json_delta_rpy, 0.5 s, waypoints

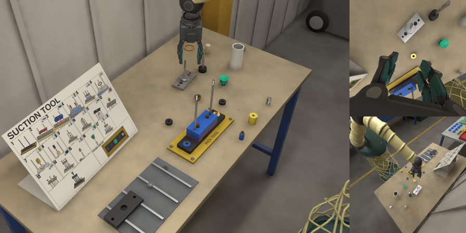R 850 -221 202, -1 1 -100, -95 -31 1, 56. Base. Camera 501 950 1058, 24 -68 -69, -94 -34 1

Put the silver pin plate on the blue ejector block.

{"arm": {"position": {"x": 47.2, "y": -89.3, "z": -55.6}, "rotation": {"roll": -0.9, "pitch": -0.8, "yaw": 4.8}}, "base": {"forward": 0.1, "left": 0.0, "turn_left": 0.0}}
